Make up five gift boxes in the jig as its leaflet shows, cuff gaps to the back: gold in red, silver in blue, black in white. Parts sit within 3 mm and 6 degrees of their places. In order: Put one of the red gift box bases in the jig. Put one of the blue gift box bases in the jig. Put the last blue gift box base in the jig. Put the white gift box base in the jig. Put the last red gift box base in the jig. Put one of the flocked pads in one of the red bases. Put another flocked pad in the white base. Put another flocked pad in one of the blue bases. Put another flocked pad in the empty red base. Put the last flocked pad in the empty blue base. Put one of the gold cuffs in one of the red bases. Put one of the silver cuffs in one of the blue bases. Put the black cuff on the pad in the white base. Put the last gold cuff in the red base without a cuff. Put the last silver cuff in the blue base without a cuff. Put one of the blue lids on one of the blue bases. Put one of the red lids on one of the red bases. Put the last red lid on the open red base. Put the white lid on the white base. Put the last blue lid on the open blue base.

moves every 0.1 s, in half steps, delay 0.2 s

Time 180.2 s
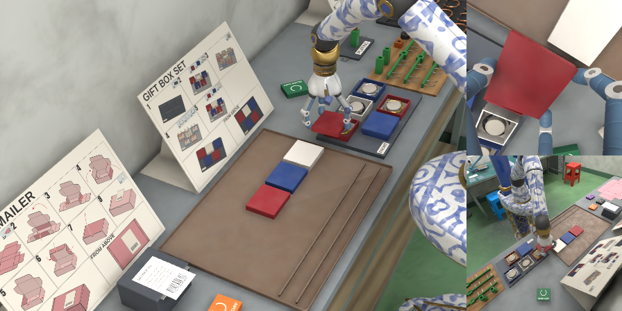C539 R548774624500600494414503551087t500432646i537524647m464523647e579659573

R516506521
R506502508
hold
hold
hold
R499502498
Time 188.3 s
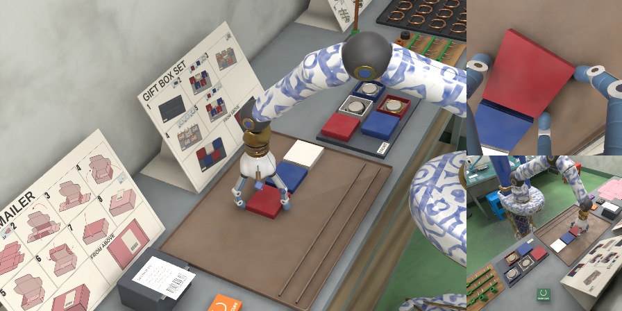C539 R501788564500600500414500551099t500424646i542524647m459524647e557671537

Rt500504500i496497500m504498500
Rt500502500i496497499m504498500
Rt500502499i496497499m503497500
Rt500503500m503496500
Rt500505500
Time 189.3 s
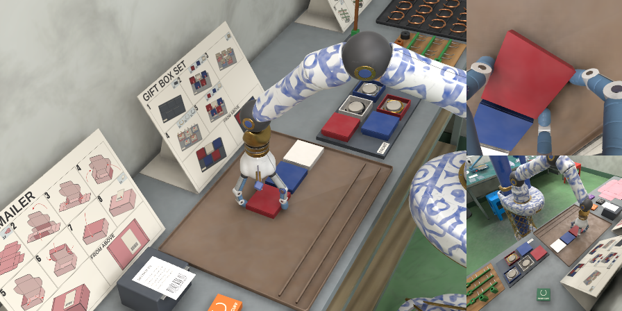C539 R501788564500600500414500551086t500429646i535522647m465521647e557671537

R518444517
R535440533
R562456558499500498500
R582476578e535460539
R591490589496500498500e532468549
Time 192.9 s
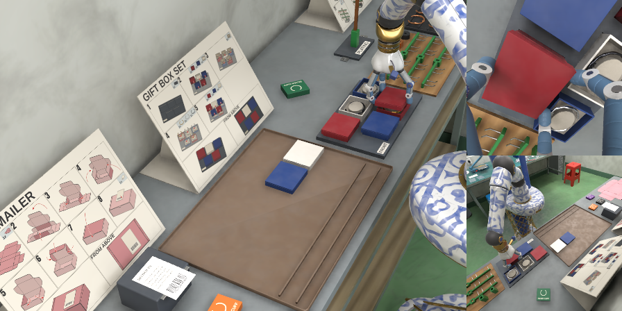C539 R596779657501600494413504550086t500430646i535523647m465521647e600665596

R501504492501500502500
R502504493506500501500
R502506496510500503500
R500510497510500503500
R500510500508500501500
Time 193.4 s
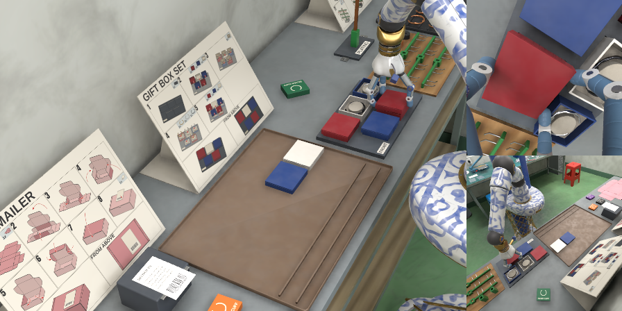C539 R596781656501600496414503550086t500430646i535523647m465521647e600665596

R498510501506500501500
R498508501
hold
R500502500
R500500500
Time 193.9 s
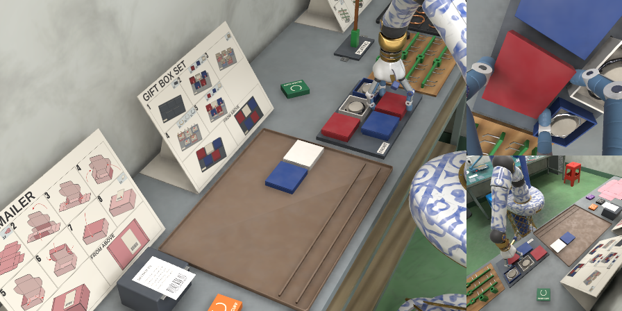C539 R596783655499600502413498550086t500430646i535523647m465521647e600664595

hold
Rt500498500i504503500m496503500
Rt500499500i505503500m495503500
hold
Rt500499500i504502500m495502500
Ri502501500
Rt500500501i501500500m498501500
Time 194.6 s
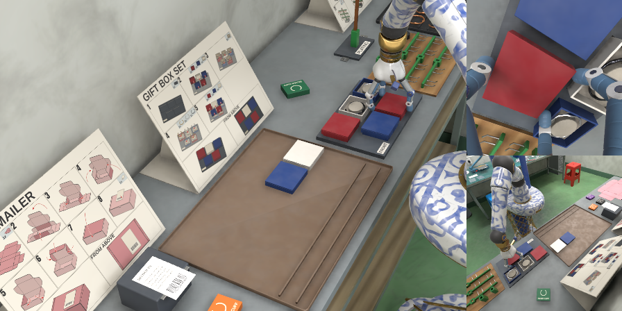C539 R596784656499600502413498550093t500428646i539525647m461524647e600664595

Rt500499500
Rt500498500
Rt500497500i500499500
Rt500498500i501499500
Rt500498500
Rt500497499m499500499
Ri501500500
R500496500t500502500
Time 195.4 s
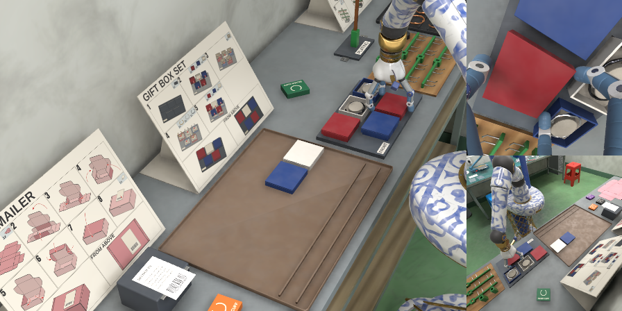C539 R596784656499600502413498550099t500423646i541525647m459525647e600664595

R500480500
R498462497
R478456484e487474472
R454462469e474472462
R427476450e463476458
R411488439e456482455
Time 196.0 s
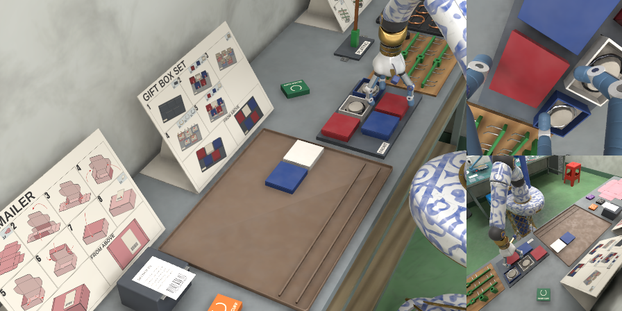C539 R594777654499600502414498550099t500425646i542525647m458525646e600660592

R400494435497500500500e452490453
R399498433e451496455
R401500432
R401500432
R399500433
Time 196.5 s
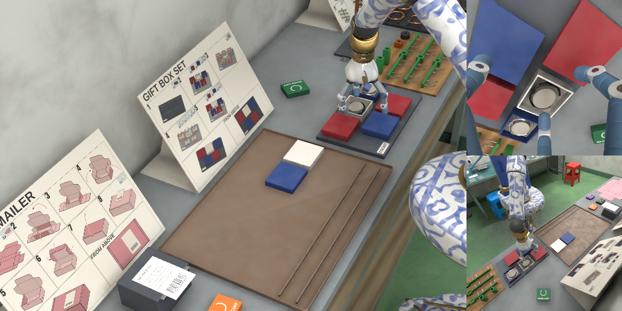C539 R571774639500600502414499550099t500425646i542525647m458525646e588656580

R400500435497502500500
R402500434
R402502434
R406512436
R415522444
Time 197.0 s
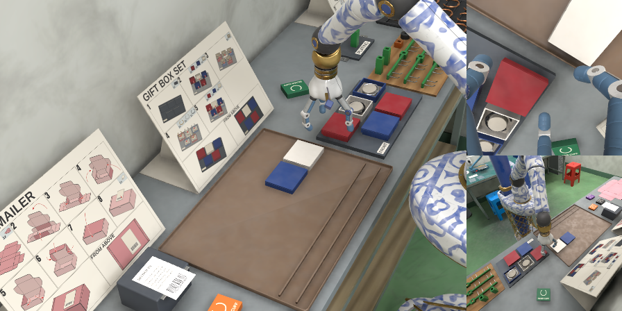C539 R545774621500600500414500551099t500425646i542525647m458525646e577657568

R441530462
R469532479
R488520491
hold
R501500502
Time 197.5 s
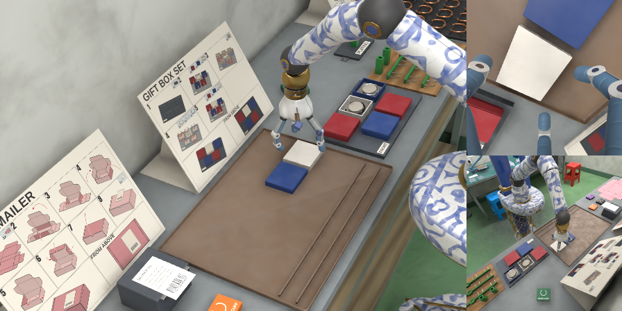C539 R528779609501600500414501551099t500425646i542525647m458525646e568664562

hold
hold
hold
R500512500t500498500
R500526500
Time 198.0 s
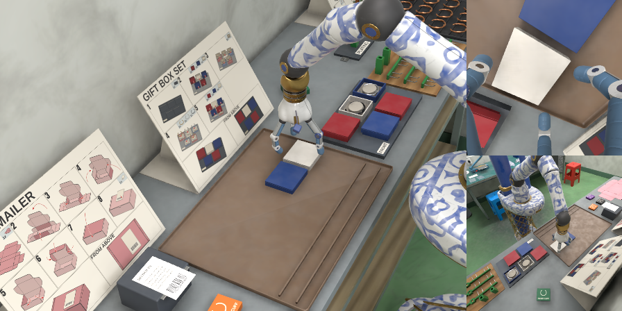C539 R527781609500600500414500551099t500425646i542525647m458525646e567664562

R500534500
R500532500t500498500
R500518500
R500506500
hold
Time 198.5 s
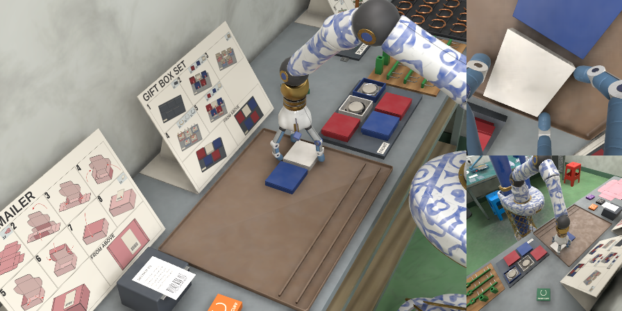C539 R527788609500600500414500551101t500422646i542525647m458525646e566668563

hold
Rt500503500i496497500m504497500
hold
Rt500503500i496497500
Rt500504500i496498500m503498500
Rt500504500i496498500m503498500
Rt500505500i496498500m503498500
Rt500506501i496497500m503498500
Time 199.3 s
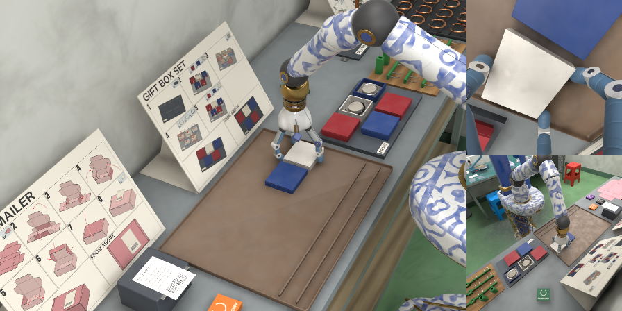C539 R527788609500600500414500551090t500427646i536521647m462522646e566668564

Rt500508501
Rt500509501
Rt500509501
Rt500509501
Rt500509501m502497500
R500496500
R500480500e502490489
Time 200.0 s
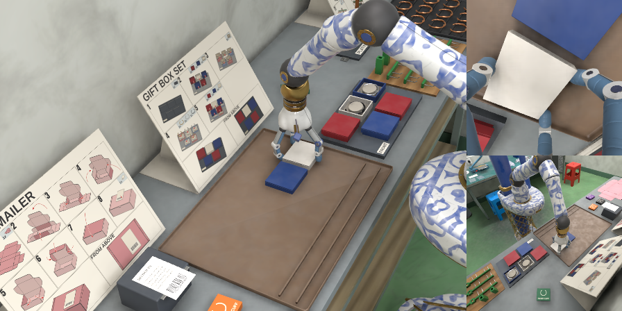C539 R527788609500600500414500551087t500431646i535523647m463523647e566668564

R502460503
R514444512
R530438533
R553452560500500497500
R571472584501500494500
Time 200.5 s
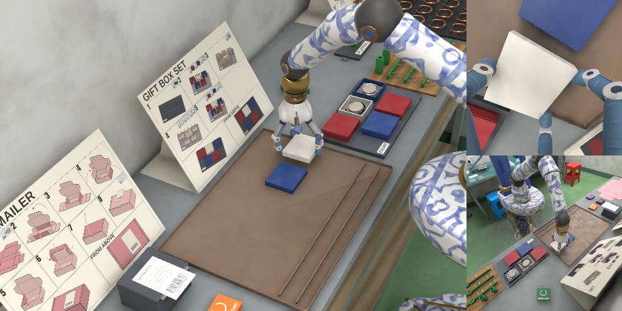C539 R528781610500600500414500551087t500432646i535523647m463524647e568664562

R583488596501500494500
R584496597501500494500
R584500597504500495500
R584500597504500495500
R581500594502500496500e524524552
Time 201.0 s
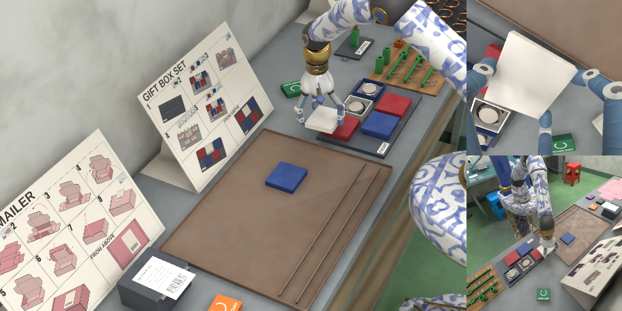C539 R544773628503600501414502551087t500432646i535523647m463524647e576662573

R577504588502500496500
R558510566
R538514544
R519510521
hold
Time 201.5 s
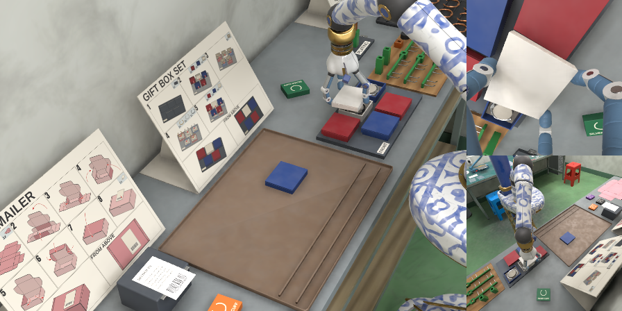C539 R566775654507600502414505551087t500432646i535523647m463524647e583668586

hold
hold
hold
R500504497
R500510497
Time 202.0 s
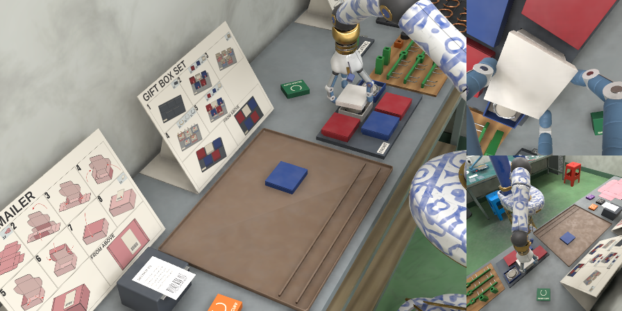C539 R568776657507600503414504551087t500432646i535523647m463524647e584670588

R502512499501500502500
R500510500
R502510499
R502510499502500499500
R500510500
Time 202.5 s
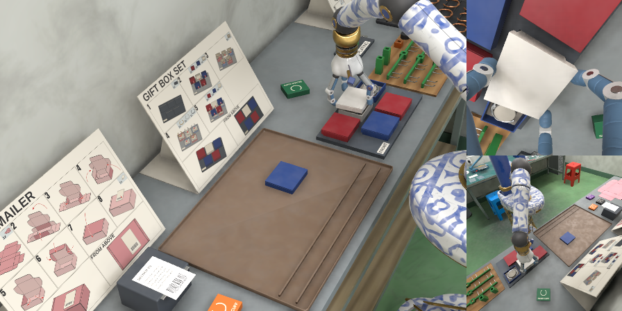C539 R568778656506600503414503551087t500432646i535523647m463524647e584670589

R500506500
R506504501
R508502501500500503500
R507504502499500506500
R504508502499500508500
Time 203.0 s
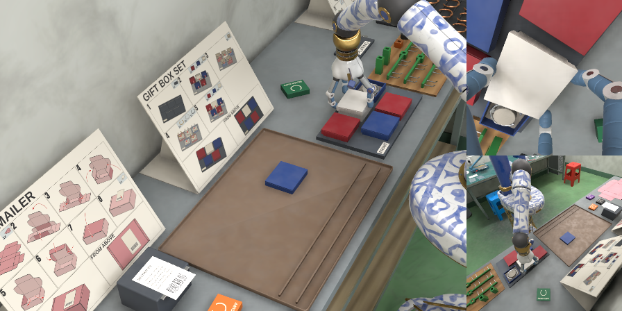C539 R569781656506600504414503551087t500432646i535523647m463524647e583671589

R503510500497500510500
R501510502497500510500
R500510500
R499510498500500503500
hold
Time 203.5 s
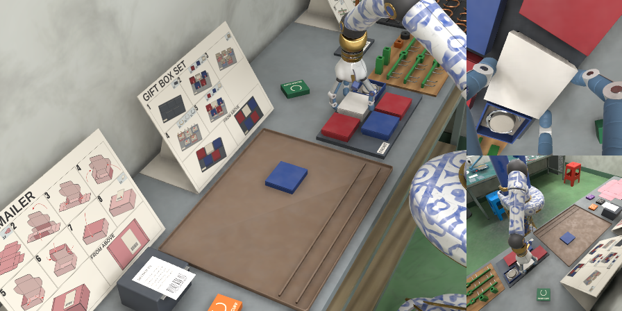C539 R569783657499600502414498551087t500432646i535524647m463524647e587671592

R500502500
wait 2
Rt500499500i504502500m497502500
Rt500496499i505503500m495503500
Rt500496499
Rt500496499i505502500m495502500
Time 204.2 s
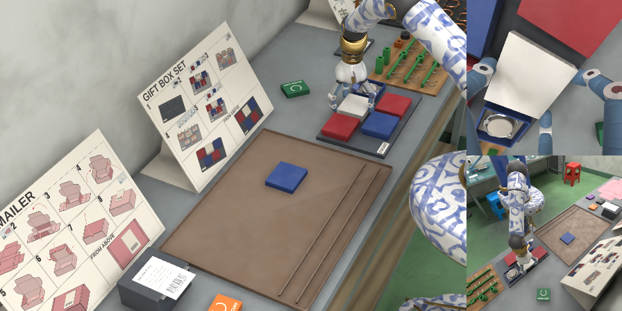C539 R569784656498600502414497551089t500431646i536525647m462525647e588671592

Rt500499501i504501500m497500500
Rt500501501i503500500
Ri502499499
Rt500500501
Rm499499499
hold
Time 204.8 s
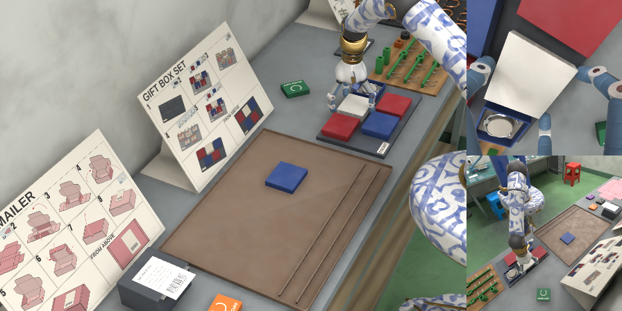C539 R569784656498600502414497551099t500428646i543526647m457526647e588671592

Rt500498500
Rt500497499
R500496500t500501500
R500482500
R499464496
R483458478
R465462454
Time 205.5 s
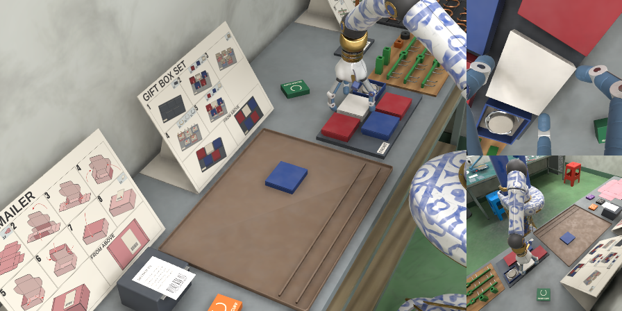C539 R569781656498600502414497551100t500427647i543526647m456525646e588670592

R443476428
R427488410
R421496402497500500500
R421498402
R421500402e459492436
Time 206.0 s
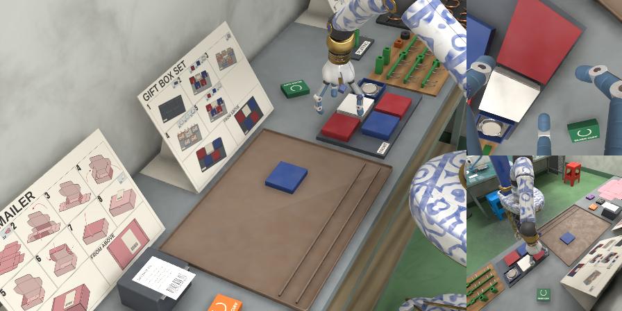C539 R556775640498600502414497551099t500428647i543526647m456525646e583661581

R419500400499500498500e458496434
R419500400
R422500404497500500500
R422500404
R421502402
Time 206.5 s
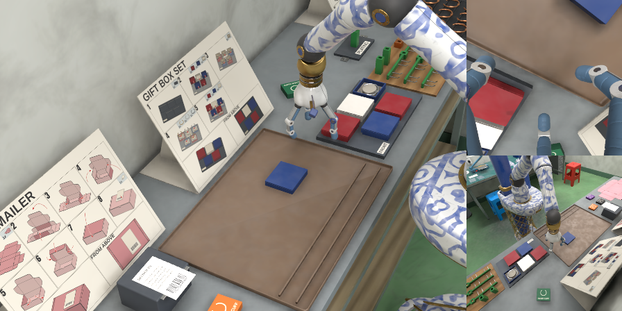C539 R535775614499600501414499551099t500428647i543526647m456525646e573658564

R423508405499498498500
R430518415
R450528440
R473532465
R489520486
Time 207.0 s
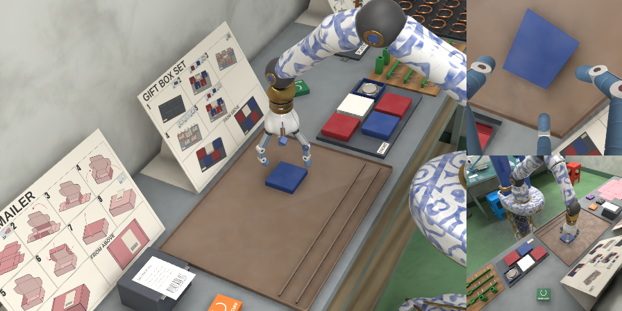C539 R516777590501600500414500551099t500428647i543526646m456525646e565661550

R498508497
hold
hold
R503512500t500497499
R503526500
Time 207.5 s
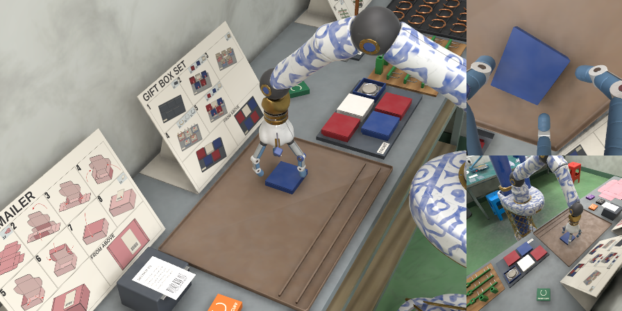C539 R514781587500600500414500551099t500428647i543526646m456525646e563664549

R503532498t500498500
R503530498
R502518499t500499500
hold
R500500500
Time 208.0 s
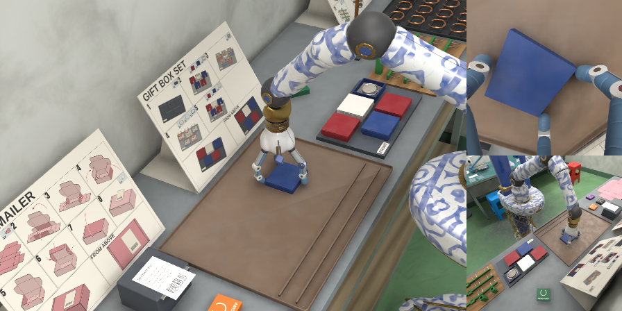C539 R514788586500600500414500551101t500425647i543526646m456525646e561667550

hold
Rt500505501i496497500m504498500
hold
Rt500505500i496497500
Rt500504500i496498500m503498500
Ri496497500m503498500
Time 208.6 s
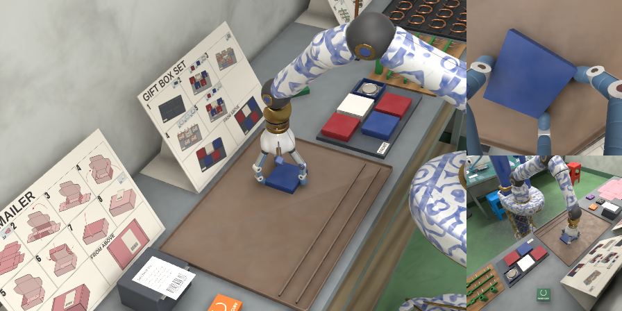C539 R514788586500600500414500551096t500428647i541524647m459524646e561668550

Rt500505500
Rt500506501
Rt500507501
Rt500509501
Rt500509501
hold
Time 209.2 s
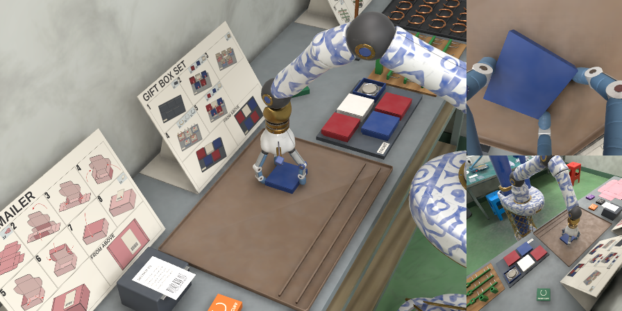C539 R514788586500600500414500551091t500431646i539524647m461524646e561668550

hold
R500486500
R501468502
R510450510e517470492
R522442526e523464500
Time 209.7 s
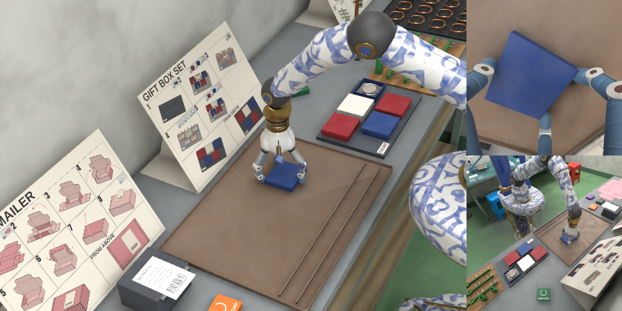C539 R514786587500600500414500551090t500433646i538525647m461525646e561667550

R544450557e530468523
R562466586497500500500e532476546
R575482602
R577492605497502500500
R579500604
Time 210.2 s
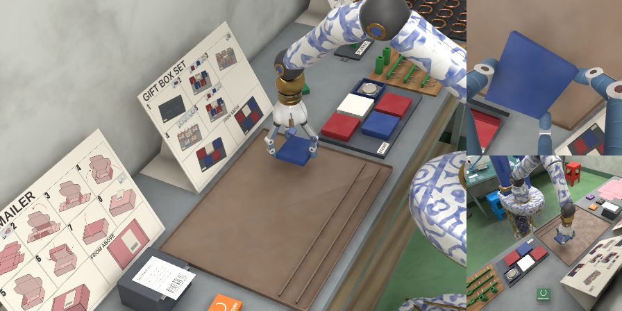C539 R523775598500600500414500550090t500433646i538525647m461525646e568659554

R576500603498500497500
R576500603
R576500603499500498500
R577500605497502500500
R577498605
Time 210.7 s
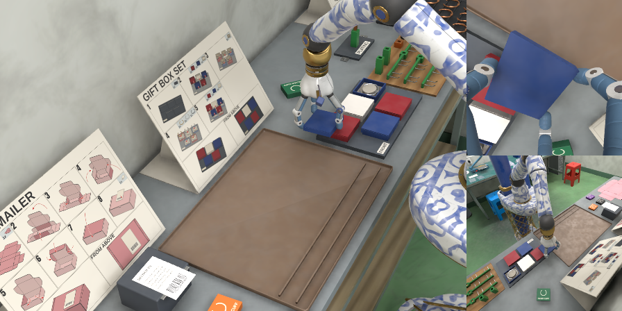C539 R545774628501600497414502551090t500433646i538525647m461525646e576661571

R576500603
R576500603500500500500e534544565
R576500603497500500500
R576500603
R575502602
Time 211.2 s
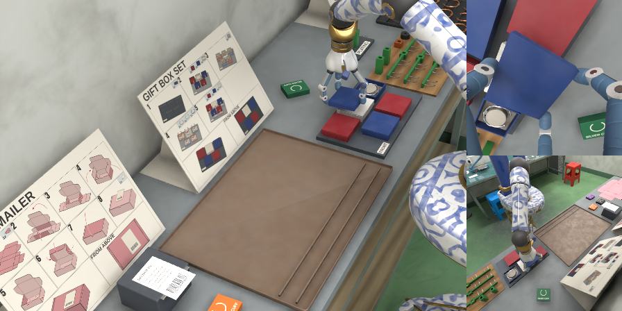C539 R565774655501600495414503551090t500433646i538525647m461525646e585669589

R569504594
R552510571
R532516546
R514510522502500499500
hold
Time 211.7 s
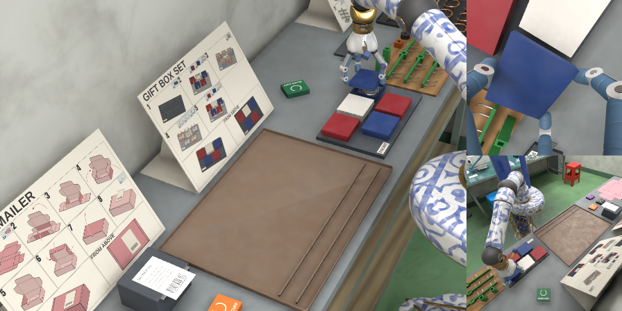C539 R582776678500600493414504551090t500433646i538525647m461525646e598687605

R500500500
hold
hold
R500502500
R500508500
R500512500
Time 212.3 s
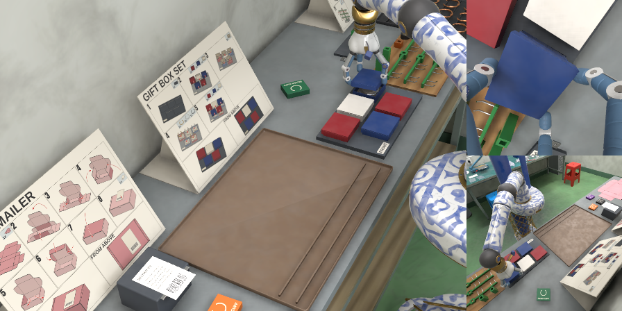C539 R583777680501600494414504552090t500433646i538525647m461525646e600691607

R501512502
R501510502503502500500
R500510500
R500506497500500500500
R502504496
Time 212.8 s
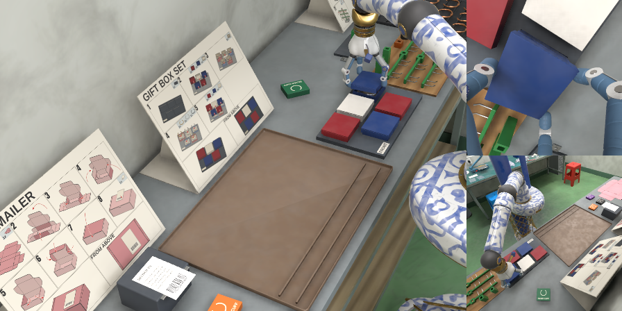C539 R583780680501600495415503552090t500433646i538525647m461525646e600692607

R502504493500500500500
R501504492504500502500
R501506494508500501500
R502508499510500503500
R500510500510500503500
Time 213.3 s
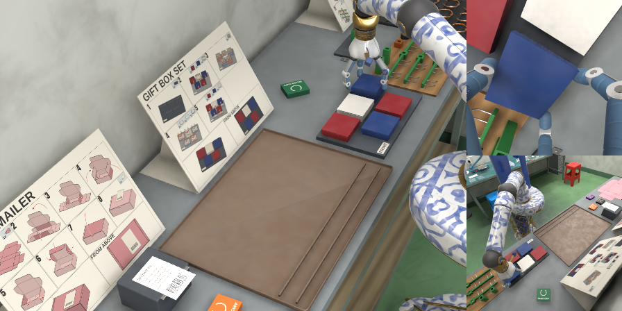C539 R583781679500600496415502552090t500433646i538525647m461525646e599690607

R500510500
R500508500503500500500
R501506502
hold
hold
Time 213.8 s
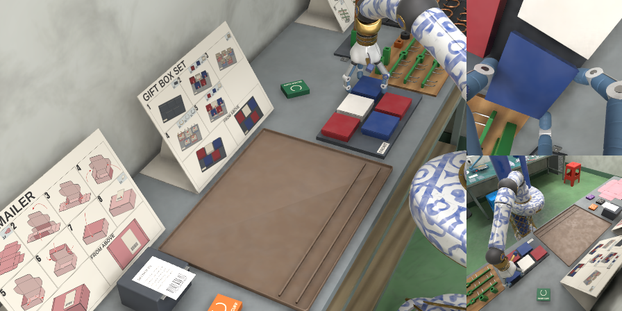C539 R583784679499600502415498552090t500433646i538525647m461525646e598686605

Rt500497500i501500500m498501500
Ri505503500m495503500
Rt500496499
Rt500495499i505503500m495503500
Rt500498500i502500500m498501500
Ri500498500m499499500
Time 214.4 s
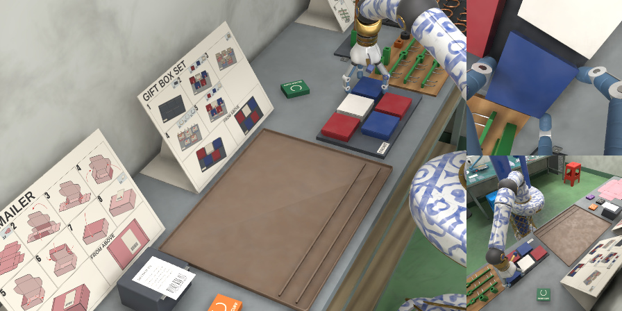C539 R583784679499600502415498552099t500429646i542527647m457527646e598686605

Rt500500501i500498500
hold
Ri500499500m500499500
Rt500498500
hold
Rt500498500
hold
R500496500t500503500
R500482500t500504500
R499464496
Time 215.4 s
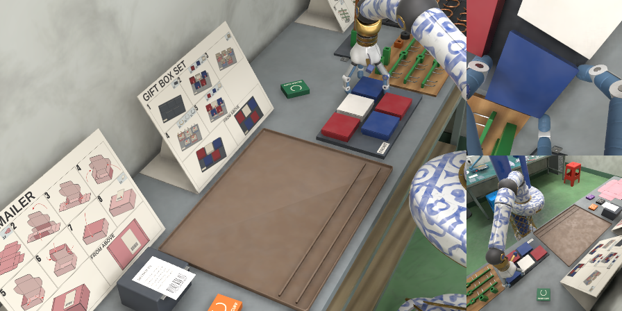C539 R583784679499600502415498552103t500425647i544526647m455526646e598686605

R496448478
R493440455
R490434427e481404439
R487432404e480396425
R485434391
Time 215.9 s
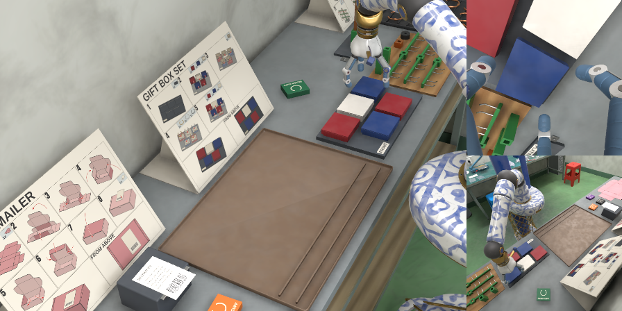C539 R582774675499600503415497552101t500429647i544526647m455526646e597676600

R485436388
R484440389497502500500
R484446396
R488462418
R492478443
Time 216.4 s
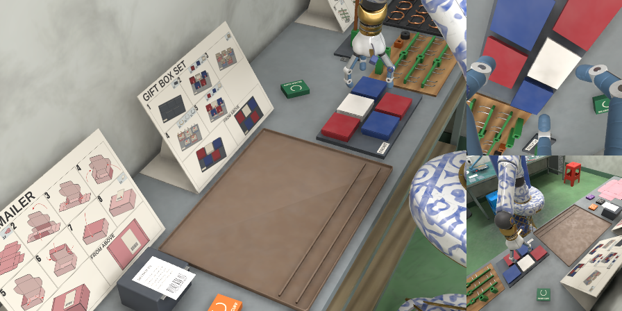C539 R579759651499600503415497552101t500429647i544526647m455526646e595650579

R495492471
R499498488
R500500497
hold
hold
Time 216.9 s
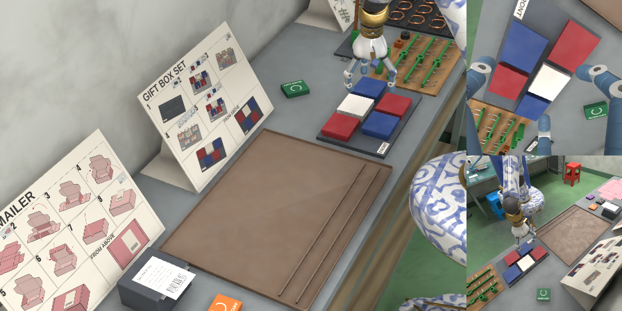C539 R577752635499600503415498552101t500429647i544526647m455526646e597642569

hold
hold
hold
hold
hold
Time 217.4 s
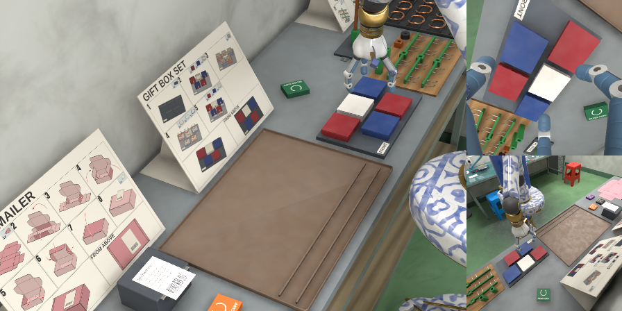C539 R577752635499600502415498552101t500429647i544526647m455526646e597642569

hold
hold
hold
hold
hold
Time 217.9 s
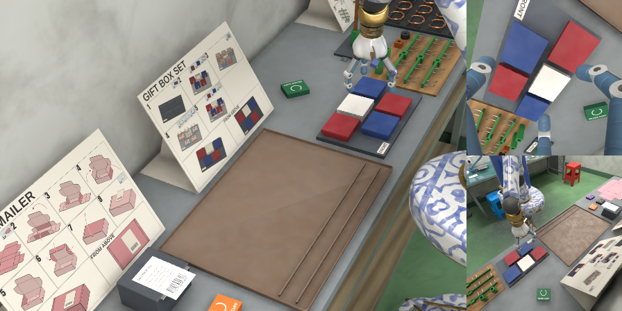C539 R577752635499600502415498552101t500429647i544526647m455526646e597642569

done
